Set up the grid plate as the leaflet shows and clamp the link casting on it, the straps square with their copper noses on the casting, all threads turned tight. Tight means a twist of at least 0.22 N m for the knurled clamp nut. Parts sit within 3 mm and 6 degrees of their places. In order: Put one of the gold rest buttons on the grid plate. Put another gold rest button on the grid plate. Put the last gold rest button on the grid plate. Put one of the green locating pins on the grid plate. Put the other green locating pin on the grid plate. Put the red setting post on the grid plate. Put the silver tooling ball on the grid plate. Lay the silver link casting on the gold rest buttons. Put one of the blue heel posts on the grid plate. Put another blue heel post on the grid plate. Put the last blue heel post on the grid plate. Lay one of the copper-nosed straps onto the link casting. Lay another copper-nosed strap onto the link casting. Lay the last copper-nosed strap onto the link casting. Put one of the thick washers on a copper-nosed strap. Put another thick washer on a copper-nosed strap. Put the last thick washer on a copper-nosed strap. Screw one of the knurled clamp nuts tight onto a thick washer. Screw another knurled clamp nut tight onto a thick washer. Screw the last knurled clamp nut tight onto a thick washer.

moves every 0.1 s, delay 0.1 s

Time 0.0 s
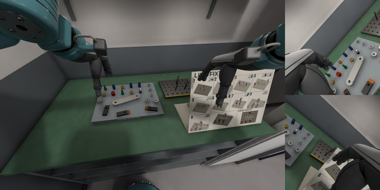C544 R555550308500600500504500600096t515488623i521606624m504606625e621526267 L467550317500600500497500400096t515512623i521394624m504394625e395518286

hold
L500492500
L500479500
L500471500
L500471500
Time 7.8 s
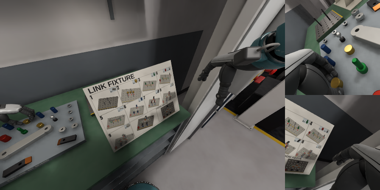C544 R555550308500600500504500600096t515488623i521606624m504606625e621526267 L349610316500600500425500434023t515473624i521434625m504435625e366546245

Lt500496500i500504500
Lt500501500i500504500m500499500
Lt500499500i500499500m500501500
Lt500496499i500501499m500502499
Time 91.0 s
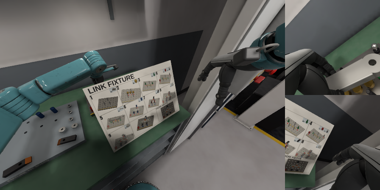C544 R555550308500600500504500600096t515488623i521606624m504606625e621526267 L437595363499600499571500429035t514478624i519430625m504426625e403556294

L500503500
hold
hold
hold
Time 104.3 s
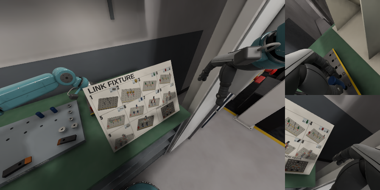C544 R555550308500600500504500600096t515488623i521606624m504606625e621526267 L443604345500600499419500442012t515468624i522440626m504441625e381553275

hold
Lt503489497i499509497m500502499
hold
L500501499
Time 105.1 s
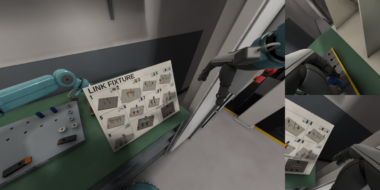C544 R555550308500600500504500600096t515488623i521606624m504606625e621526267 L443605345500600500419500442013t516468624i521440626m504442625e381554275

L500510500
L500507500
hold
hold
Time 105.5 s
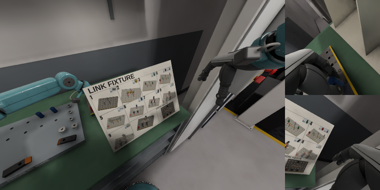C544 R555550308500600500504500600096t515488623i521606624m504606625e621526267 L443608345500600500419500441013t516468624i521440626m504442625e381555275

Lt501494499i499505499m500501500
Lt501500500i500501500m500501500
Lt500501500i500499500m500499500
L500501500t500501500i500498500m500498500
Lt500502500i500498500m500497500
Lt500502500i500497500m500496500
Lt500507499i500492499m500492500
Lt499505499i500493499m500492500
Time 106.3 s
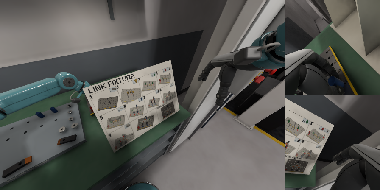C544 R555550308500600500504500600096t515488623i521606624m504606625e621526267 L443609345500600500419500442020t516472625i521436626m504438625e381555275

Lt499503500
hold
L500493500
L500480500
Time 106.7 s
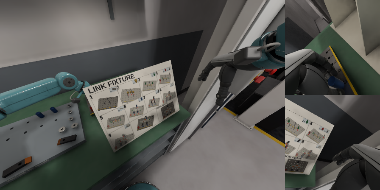C544 R555550308500600500504500600096t515488623i521606624m504606625e621526267 L443609345500600499419500442031t515476625i521430625m504431625e381555275

L499466500
L496456500i500501500
L484460501
L465475502
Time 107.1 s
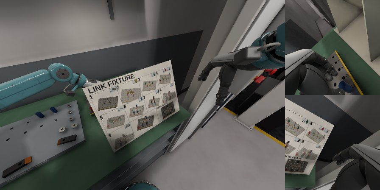C544 R555550308500600500504500600096t515488623i521606624m504606625e621526267 L442596345500600500419500441030t515476625i521430625m504431625e380551275

L451491502e488491484
L446500502500500500500
L446504500
L446506497
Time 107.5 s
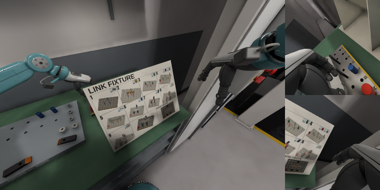C544 R555550308500600500504500600096t515488623i521606624m504606625e621526267 L424590346500600500419500442030t515476625i521431625m504431625e376548269

L446505493
L447506489
L448506485
L449506481
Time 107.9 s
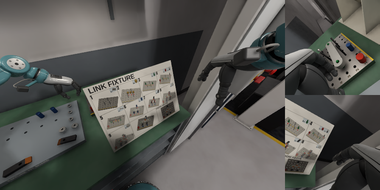C544 R555550308500600500504500600096t515488623i521606624m504606625e621526267 L399592343500600500419500442030t515476625i521431625m504431625e371548260

L451506479
L453508478
L463512482
L479518490
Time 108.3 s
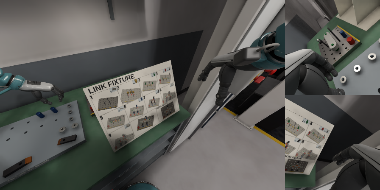C544 R555550308500600500504500600096t515488623i521606624m504606625e621526267 L381595335500600500419500442030t515476625i521431625m504431625e368547254

L492517496
L498509499
hold
hold
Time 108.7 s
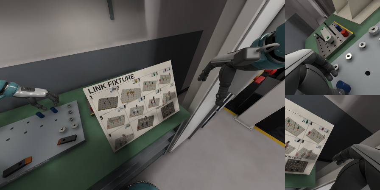C544 R555550308500600500504500600096t515488623i521606624m504606625e621526267 L375601332500600500419500442030t515476625i521431625m504431625e368548252

hold
L501509501500501500500t500499500m500501500
L501516501
L501519500
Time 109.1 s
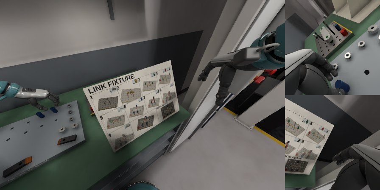C544 R555550308500600500504500600096t515488623i521606624m504606625e621526267 L375603333500600500418500442030t515476625i521431625m504431625e368548253

L501516500
L500509500
hold
hold
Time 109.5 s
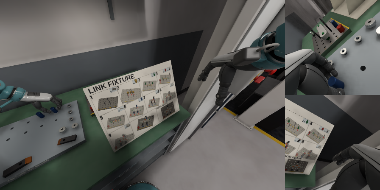C544 R555550308500600500504500600096t515488623i521606624m504606625e621526267 L375608333500600500418500442029t515475625i521431625m504432625e368550253

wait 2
Lt500496500i500502500m500502500
Lt500494500i500504500m500504500
Li500504500m500504500
Lt500495500i500504500m500504500
Lt500495500i500504500m500504500
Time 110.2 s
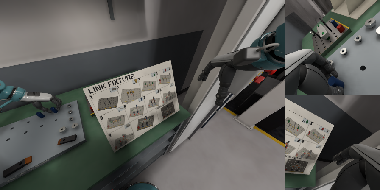C544 R555550308500600500504500600096t515488623i521606624m504606625e621526267 L375608333500600500418500442021t515470625i521434625m504435625e368550253

Lt500495499i500505500m500504500
Lt500500499i500505500m500504500
Li499500500m500505500
Li500499500m500505500
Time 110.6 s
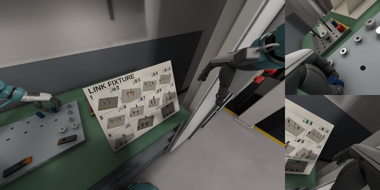C544 R555550308500600500504500600096t515488623i521606624m504606625e621526267 L375608333500600500418500442015t515469625i522438626m504440625e368550253

Lt500498500i500502500m500499500
Lt500493499i500506499m500500499
Lt500492498
Lt500494498
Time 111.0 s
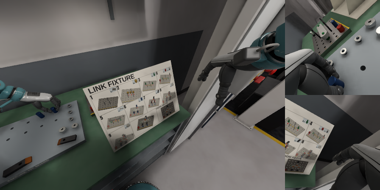C544 R555550308500600500504500600096t515488623i521606624m504606625e621526267 L375608333500600500418500442014t515469625i521439626m504441625e368550253

L500494500t501493498m500502499
L501486500t501493498i499506498
L502473500
L505462501e498487497
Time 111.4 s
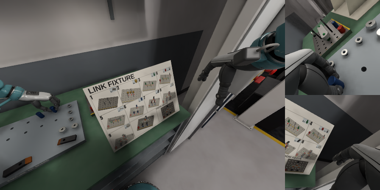C544 R555550308500600500504500600096t515488623i521606624m504606625e621526267 L375604332500600500418500442014t515468624i521439626m504441625e368548253

L516458504500501500500t501492498i500506498
L529460508500502500500t501491498i500507498m500503499
L542471512500503500500t501490497
L549482514500504500500
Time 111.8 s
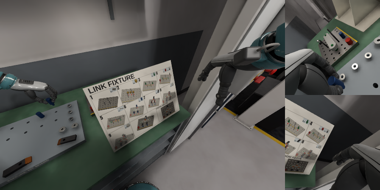C544 R555550308500600500504500600096t515488623i521606624m504606625e621526267 L382589334500600500418500443013t515468624i521440626m504441625e368545253

L554492515500504500500
L555497515500504499500i499508497
L555500515500504499500
L554500515500504500500e513502524
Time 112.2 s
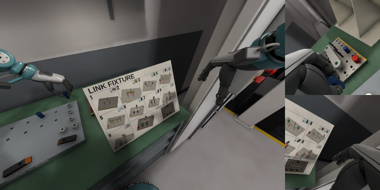C544 R555550308500600500504500600096t515488623i521606624m504606625e621526267 L404585340500600500415500448013t515468624i521439626m504441625e371546261

L554500515501504500500e516502528
L555499515501504500500e518501528
L555500515500504499500
L554501515500504499500
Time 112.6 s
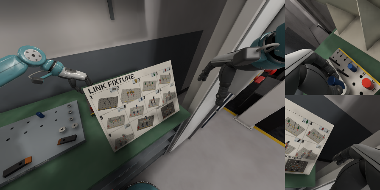C544 R555550308500600500504500600096t515488623i521606624m504606625e621526267 L427585346499600500412500453013t515468624i521440625m504441625e378547273

L553506515500504500500
L551513514501504500500
L542526512501503500500
L530537508500502500500e519514513
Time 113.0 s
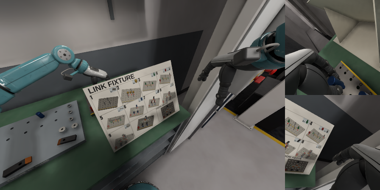C544 R555550308500600500504500600096t515488623i521606624m504606625e621526267 L452589353500600500409500459013t515468624i521440625m504441625e392551287

L516536504e511513506
L505529501e503511500
L500517500
L499507500
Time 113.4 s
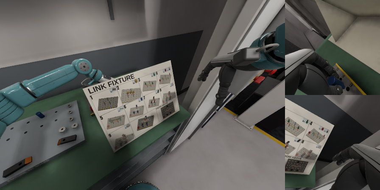C544 R555550308500600500504500600096t515488623i521606624m504606625e621526267 L458602355499600500408499460013t515468624i521440625m504441625e395555289

L500501500
hold
hold
L500502500501500499500
L500504500
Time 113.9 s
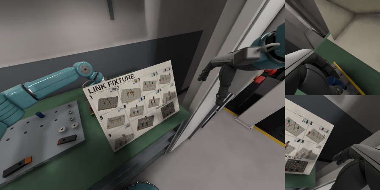C544 R555550308500600500504500600096t515488623i521606624m504606625e621526267 L458604355500600500408500460013t515468624i521440625m504441625e395556289

L500506500501500499500
L500507500t502490498
L500509500
L500510500
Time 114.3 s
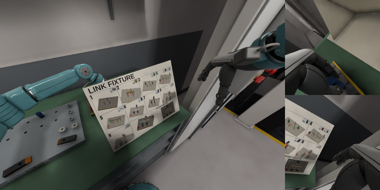C544 R555550308500600500504500600096t515488623i521606624m504606625e621526267 L458606355501600501408501460013t515468624i521440625m504441625e395558288

L500507500
hold
hold
L500501500t502492498i500505498m500502499
Lt501497500i500502500m500501500
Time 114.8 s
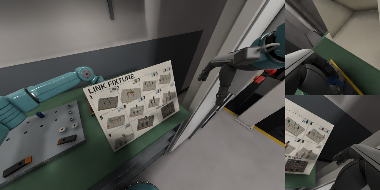C544 R555550308500600500504500600096t515488623i521606624m504606625e621526267 L458609355501600501408501460015t515470625i521439626m504441625e395558288

Lt500501500i500499500m500499500
Lt500501500i500499500m500498500
Lt500502500i500498500m500498500
Lt500502500i500497500m500497500
Lt500506500i500494500m500493500
Li500494500m500492500
hold
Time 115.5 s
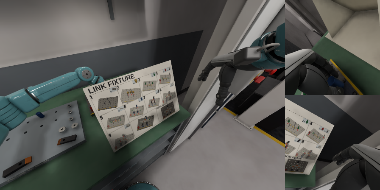C544 R555550308500600500504500600096t515488623i521606624m504606625e621526267 L458609355501600501408501460026t515475625i521433626m504434625e395559288

hold
hold
hold
L500497500
L500486500
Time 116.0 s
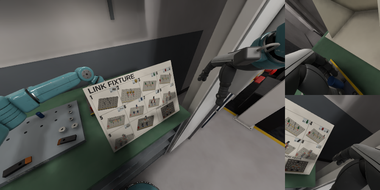C544 R555550308500600500504500600096t515488623i521606624m504606625e621526267 L458609355501600501408501460030t515476625i521431626m504431625e395558288

L499472500
L493460499500499500500
L482458498500498500500
L466468496500496500500
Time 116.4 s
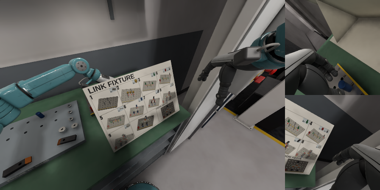C544 R555550308500600500504500600096t515488623i521606624m504606625e621526267 L454594354501600502409501459030t515476625i521431626m504431625e392553287

L452483494499495500500e476489479
L445495494499494500500e475493475
L444501494500493500500e476495474
L444504492500493500500
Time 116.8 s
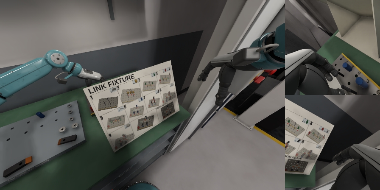C544 R555550308500600500504500600096t515488623i521606624m504606625e621526267 L436590353501600501412502452030t515476625i521431626m504431625e384550280

L444504490499493500500
L445504488499493500500
L446504485500493501500
L447504482500494501500
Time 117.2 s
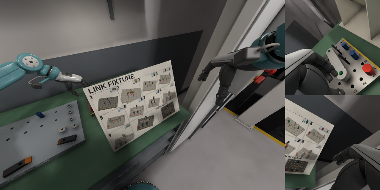C544 R555550308500600500504500600096t515488623i521606624m504606625e621526267 L409592347501600501418501442030t515476625i521431626m504431625e374549266

L447504480499494500500
L448504478499493500500
L450505476500493500500
L450504474500493500500
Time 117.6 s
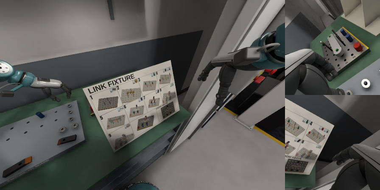C544 R555550308500600500504500600096t515488623i521606624m504606625e621526267 L387593338501600501424501435030t515476625i521431626m504431625e368547253

L451505473499494501500
L452506473499494501500
L455508475500494500500
L467514482500495500500
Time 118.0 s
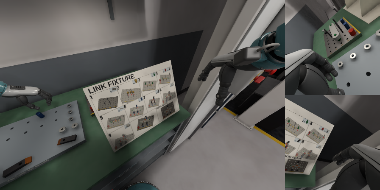C544 R555550308500600500504500600096t515488623i521606624m504606625e621526267 L369595328500600501430501429030t515476625i521431626m504431625e366544245

L482518490
L493513496
hold
hold
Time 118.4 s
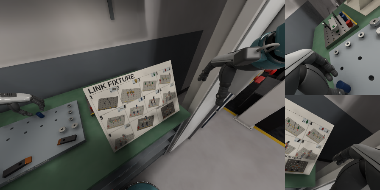C544 R555550308500600500504500600096t515488623i521606624m504606625e621526267 L362601324500600501432501427030t515476625i521431626m504431625e365544242

L500500500
L500501500t500499500i500501500
L500508500
L501515500499499500500
L501518500
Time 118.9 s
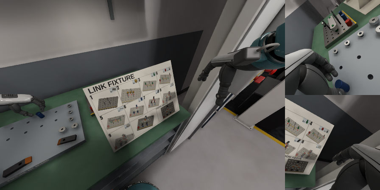C544 R555550308500600500504500600096t515488623i521606624m504606625e621526267 L362604324500600500432500426029t515475625i521432626m504431625e365544243

L501515501
L500509500
L500503500
hold
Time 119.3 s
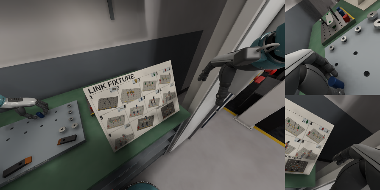C544 R555550308500600500504500600096t515488623i521606624m504606625e621526267 L362608324500600500433500426029t515475625i521432626m504431625e365545243

hold
Lt500494500i500506500m500504501
hold
Lt500494500i500506500m500505500
Lt500494500i500507500m500506500
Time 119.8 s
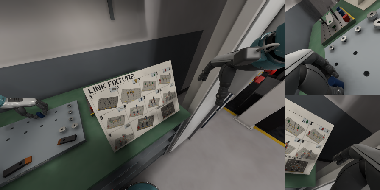C544 R555550308500600500504500600096t515488623i521606624m504606625e621526267 L362608324500600500433500426020t515471625i521437626m504434626e365545243

Lt500494500i500506500m500506500
Lt500500499i500502499m500506499
Lm500506499
Lm500506500
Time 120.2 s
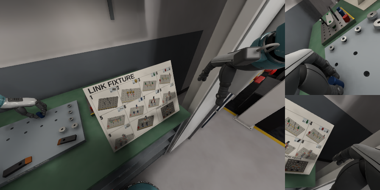C544 R555550308500600500504500600096t515488623i521606624m504606625e621526267 L362608324500600500433500426015t515470625i521440626m504442625e365545243

Lt501494499i500504499m501500500
Lt501489498i499506499
Lt501488498i499506499m500500499
Lm500502498
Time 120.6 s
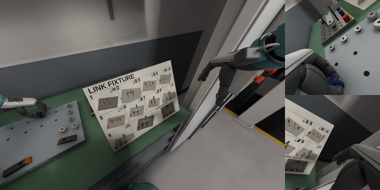C544 R555550308500600500504500600096t515488623i521606624m504606625e621526267 L362608324500600500433500426013t515469625i521440626m504441626e365545243

L500497500t500491498i500507498
L500491500
L502480502
L505468504
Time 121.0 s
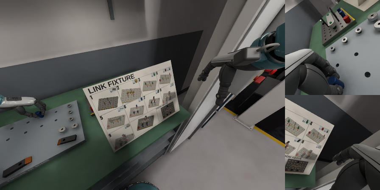C544 R555550308500600500504500600096t515488623i521606624m504606625e621526267 L362604324500600500433500426013t515468625i522440626m504441625e365544243

L515467512t501490497i499508497m500503499
L530477524t502489497i499509497
L541489533t502488497m500504499e505505524
L545496537e508505528
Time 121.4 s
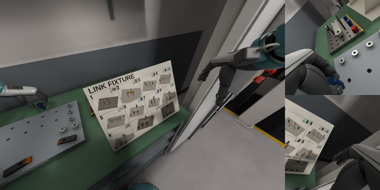C544 R555550308500600500504500600096t515488623i521606624m504606625e621526267 L371595331500600500433500426012t515468625i522440626m504442625e366544245

L545499537
L545501536
L544502536
L545502536
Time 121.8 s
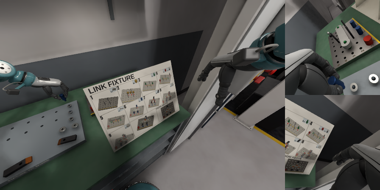C544 R555550308500600500504500600096t515488623i521606624m504606625e621526267 L390595347500600499433500426012t515468625i522440626m504442625e370547259

L545502536
L545501536
L545502536
L544503536e531500536
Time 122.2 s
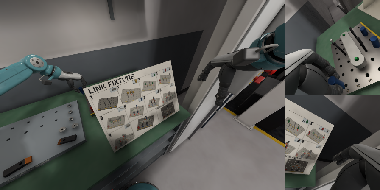C544 R555550308500600500504500600096t515488623i521606624m504606625e621526267 L409596362500600499433500426012t515468625i522440626m504442625e379551274

L544504536
L543506535
L535512528
L520518516
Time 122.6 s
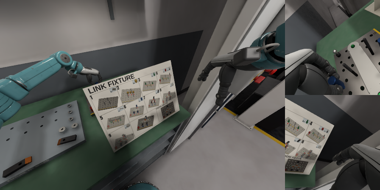C544 R555550308500600500504500600096t515488623i521606624m504606625e621526267 L428598377500600499433500426012t515468625i522440626m504442625e395551290

L507518506
L502511502
L501503501
hold
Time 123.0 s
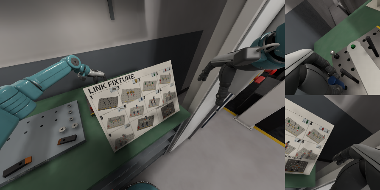C544 R555550308500600500504500600096t515488623i521606624m504606625e621526267 L432604380500600500433500426012t515468625i522440626m504442625e402554294

hold
hold
hold
L500502499501500499500
